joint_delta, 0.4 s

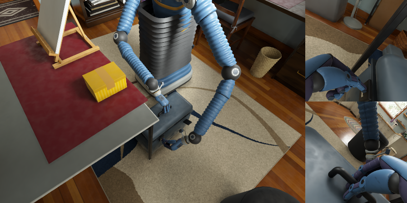R joints 56 -11 -93 73 52 -37 -11, 415 493 351, -2 18 -98, -7 98 18, 2, tips 14 28 145, 22 48 142, 6 42 140, -11 47 140. L joints 4 54 -13 65 133 -40 -10, 539 647 265, 19 -86 -47, -84 -39 38, 0, tips 17 -42 142, 14 -53 145, 7 -35 81, -9 -31 70. Torso joints 166. Camera 937 993 1462, -36 -45 -81, -80 60 3

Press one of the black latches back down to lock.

R488505496485504535479498t503525499i497483491m500496497r501492496 L493506488527509523506500t500509498i500503499m500500500r500500500 T499
